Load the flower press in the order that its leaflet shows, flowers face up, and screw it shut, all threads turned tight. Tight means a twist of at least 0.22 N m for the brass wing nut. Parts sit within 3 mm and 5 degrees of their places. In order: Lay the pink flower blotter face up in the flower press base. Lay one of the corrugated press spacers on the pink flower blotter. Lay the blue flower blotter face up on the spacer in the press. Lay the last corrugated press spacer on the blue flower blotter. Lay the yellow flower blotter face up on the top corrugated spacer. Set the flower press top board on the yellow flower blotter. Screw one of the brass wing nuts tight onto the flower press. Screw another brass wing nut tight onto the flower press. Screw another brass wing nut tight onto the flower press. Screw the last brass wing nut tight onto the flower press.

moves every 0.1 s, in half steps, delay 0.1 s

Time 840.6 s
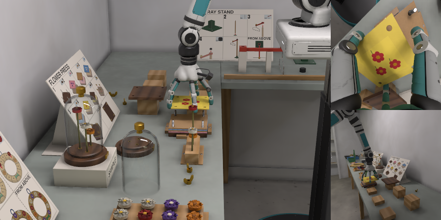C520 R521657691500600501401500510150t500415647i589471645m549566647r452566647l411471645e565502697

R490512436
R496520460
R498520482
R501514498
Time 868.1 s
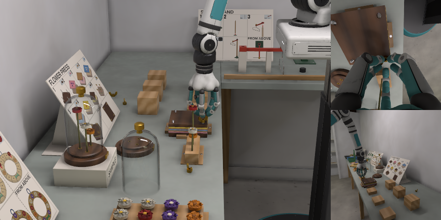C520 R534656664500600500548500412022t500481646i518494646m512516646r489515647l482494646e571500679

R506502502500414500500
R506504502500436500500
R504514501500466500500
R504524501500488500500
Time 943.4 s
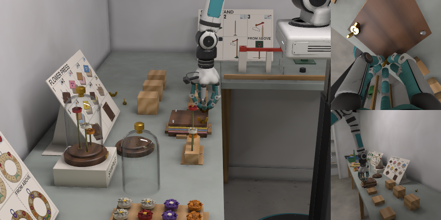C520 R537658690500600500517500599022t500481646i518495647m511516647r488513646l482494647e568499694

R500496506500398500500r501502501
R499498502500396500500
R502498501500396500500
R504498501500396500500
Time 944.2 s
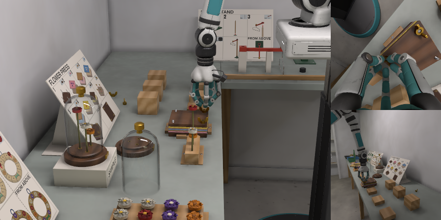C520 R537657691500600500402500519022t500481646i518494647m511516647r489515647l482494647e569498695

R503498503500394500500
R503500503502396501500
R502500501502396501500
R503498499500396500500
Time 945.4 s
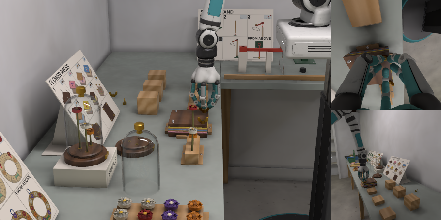C520 R537659690500600500539500408022t500481646i518494647m511516647r489515647l482494647e568499694

R497512501500564500500
R497500501500592500500
R499498502500602500500l500499500
R499498504500604500500
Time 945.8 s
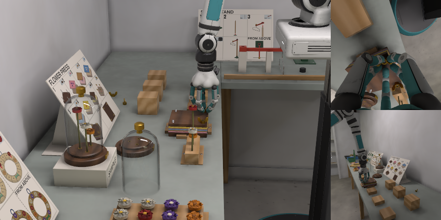C520 R537662690500600500500500400022t500481646i519493647m511516647r489515647l481496647e566501694

R498498506498602499500i500502500
R498498506498602499500l501497500
R500498506500602500500
R500498506500594500500i499500500l501496500
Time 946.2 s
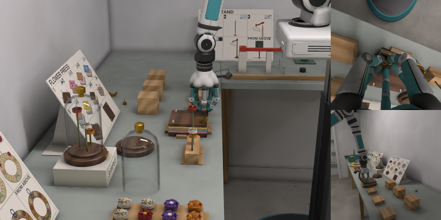C520 R536662690500600500429500429022t500481646i519494647m511516647r489515647l481496646e565502695

R500498504500556500500
Rl500496500
Rl500496501
hold
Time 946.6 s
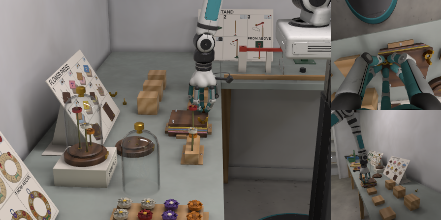C520 R535662691500600500406500466022t500481646i519494647m511516647r489515647l482495646e565502695

R504498501500510500500l500496501
R500498504500546500500l500496500
R500498506500580500500l500495500
R500500506500594500500
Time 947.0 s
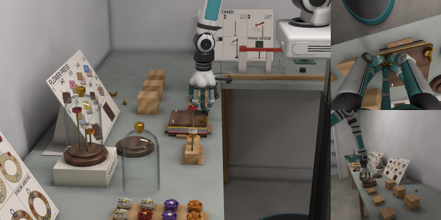C520 R535662691500600500402500481022t500481646i518494647m511516647r489515647l482495647e565502695

R502498505500598500500
R504498506499598502500i500501499
R504498506499598502500
R505498504498598499500l500498500
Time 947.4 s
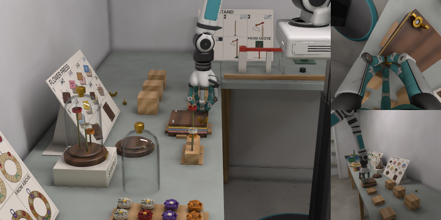C520 R535662692500600500414500551022t500481646i518493647m511516647r489515647l482493647e565502695

R505498504498598499500
R507498505500598500500i500501500
R507498503500598500500i500502500
R506498500500598500500
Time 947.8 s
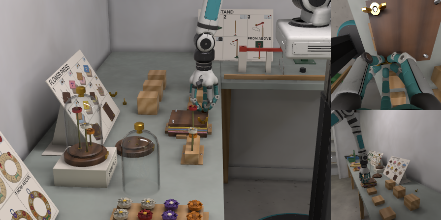C520 R536662693500600500472500596022t500481646i519492647m511516647r489515647l481494647e565502696

R506498500500596500500i499504499
R506498500500590500500l502494500
R506498500500582500500l503493500
R504500501500568500500i498507499
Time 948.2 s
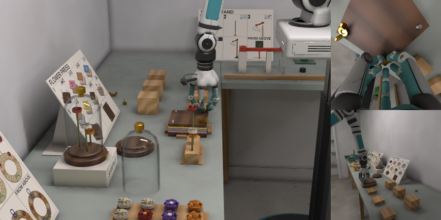C520 R537662692500600500541500591022t500481646i519489647m511516647r489515647l480498647e566501696

R504500501500550500500i497508499
R504498501500526500500i497510498l504491500
Ri497512498l505488500
R501500503i496514498l505486500
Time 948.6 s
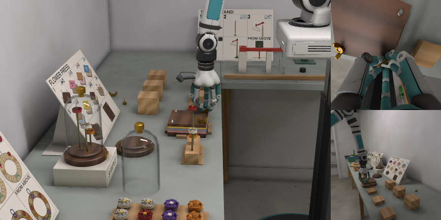C520 R537662692500600500571500570022t500481646i519485648m511516647r489515647l479500647e566501696

Ri496515497l506486499
Ri496517497l506485499
Ri496518496l506484499
Ri496518496l506486499
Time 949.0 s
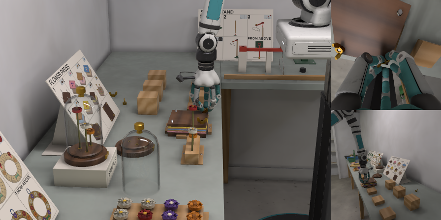C520 R537662692500600500571500570022t500481646i519486648m511516647r489515647l479499647e566501696

Ri496518495l507486498
Ri496519495l507485498
Ri496520495
Ri496520495l508484498
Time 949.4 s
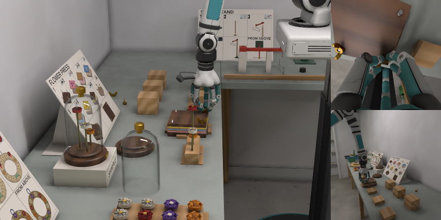C520 R537662692500600500571500570022t500481646i519488647m511516647r489515647l479498647e566501696

R503498503500510500500i495521494l508484498
R504498501500526500500i495521494l509483498
R504500501500532500500i495522493l509483497
R503498503500522500500i495523493l509482497
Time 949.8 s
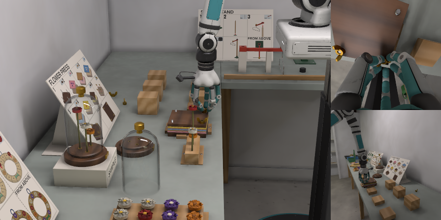C520 R537662692500600500576500565022t500481646i519490647m511516647r489515647l480497647e566501695

Rl509481497
Ri495524492l510481497
Ri494524492l510480497
Ri494525492l511480497
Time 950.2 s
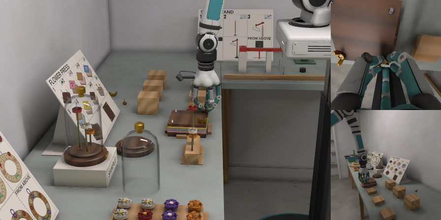C520 R537662692500600500581500559022t500481646i519491647m511516647r489515647l480497647e566501695

Rl511480496
Ri494525491
Ri493525491l512481495
hold
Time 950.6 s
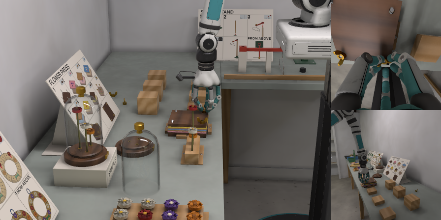C520 R537662692500600500581500559022t500481646i520492647m511516647r489515647l480495647e566501695

R500498504500488500500t500497500i495524491m502502500r498503500l509480495
R500498504500448500500t500493500i499523491m504505500r496506500l505478495
R500498506500418500500t500491500i504520492m506508500r495508500l501477496
R498498506500418500500i505518492r496506500l499479496
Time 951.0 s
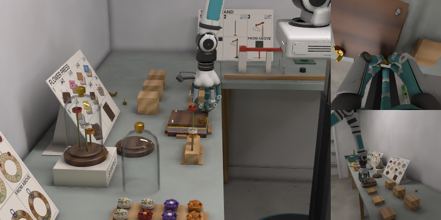C520 R537662692500600500568500573028t500478646i520496646m513517647r487518647l481491646e566501695

R495496502499434502500i504500499l497484498
R496494500499462502500i504484506m501501500l497491499
R500492500500476500500i503481507l496503501
R503484503500466500500i502486504l495515503
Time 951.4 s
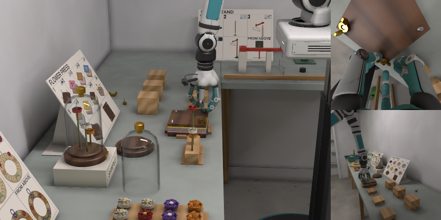C520 R536662693500600500527500596042t500471646i526506642m517524647r483523647l478471643e566501696

R500474506500448500500i501493502l496517503
R485464516500436500500l498512502
R471462530500428500500l499507501
R454464547500422500500
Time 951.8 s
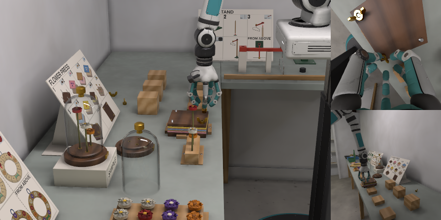C520 R535657694500600500490500600042t500471646i527492647m517524647r483523647l473488646e569498697

R441470559500418500500
R432472566500416500500
R429476569500414500500
R429478569500416500500
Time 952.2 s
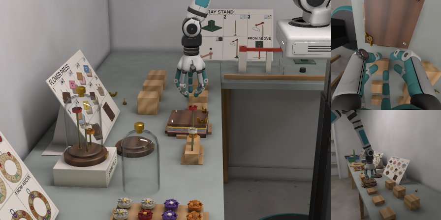C520 R522650706500600500435500576042t500471646i528491647m517524647r483523647l472491647e570497705

R434480565502420501500
R444480556502424501500
R455484545500434500500
R466488532499448502500
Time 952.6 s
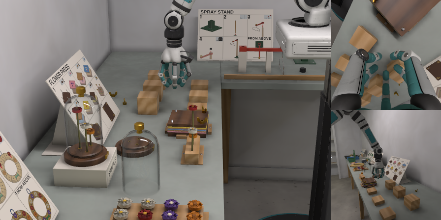C520 R508646719500600500403500524042t500471646i528491647m517524647r483523647l472491647e567500712

R479492522501462503500
R491496512502482501500
hold
R502498501500500500500
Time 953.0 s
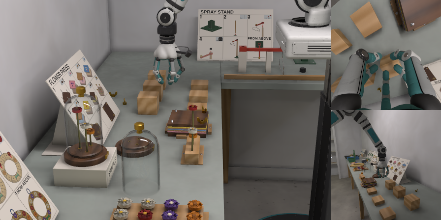C520 R502644725500600500400500496042t500471646i528491647m517524647r483523647l472491647e566502714

hold
hold
B501499500
B508495500
B518487500
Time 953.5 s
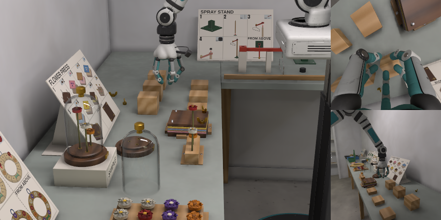C520 R502644725500600500400500496042t500471646i528491647m517524647r483523647l472491647e565502714

B528479500
B536474500
B540472501
B540472501
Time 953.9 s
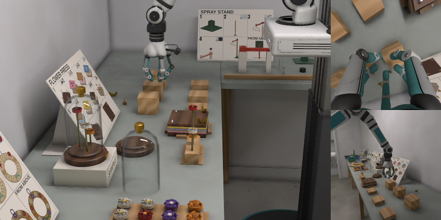C520 R489644736500600500400500496042t500471646i528491647m517524647r483523647l472491647e555502724

B537474500
B530479500
B520486500
B509494500
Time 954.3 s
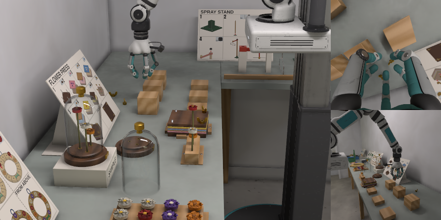C520 R475644748500600499400500496042t500471646i528491647m517524647r483523647l472491647e540502736

hold
hold
hold
hold
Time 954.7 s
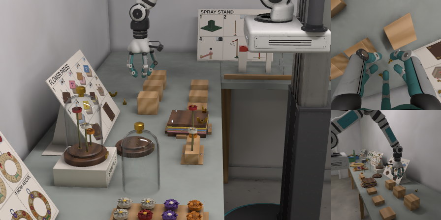C520 R475644748500600500400500496042t500471646i528491647m517524647r483523647l472491647e538502738

hold
hold
hold
hold
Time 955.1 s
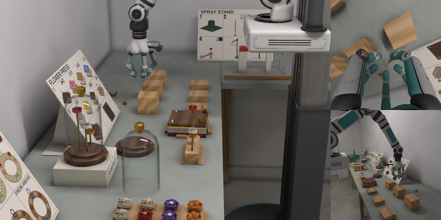C520 R474644748500600500400500496042t500471646i528491647m517524647r483523647l472491647e538502738

R491506512500480500500
R478514524500458500500
R465524536500444500500
R455528545500438500500
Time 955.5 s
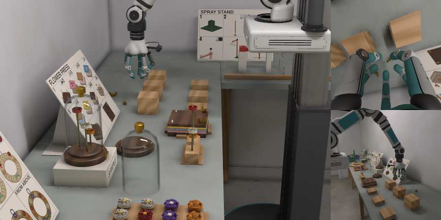C520 R471646751500600500403500475042t500471646i528491647m517524647r483523647l472491647e536505739

R444536556499432502500
R437540564499428502500
R436544567502424501500
R434544565501424503500
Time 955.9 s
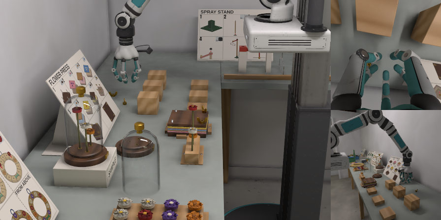C520 R457655764501600499429500429042t500471646i528491647m517524647r483523647l472491647e528518746

R439540558501426503500
R447534555501428503500
R458530544501432503500
R468526533501440503500
